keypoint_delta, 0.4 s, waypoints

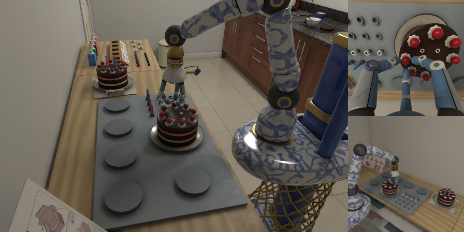R 10 502 878, 0 100 0, -29 0 -96, 28, tips 0 -22 146, 19 11 147, -19 11 147. Base. Camera 645, 1 55 84, 100 -2 0

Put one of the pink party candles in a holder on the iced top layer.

R494469506498501494503501506t500502500i499499500m501499500 B500501500
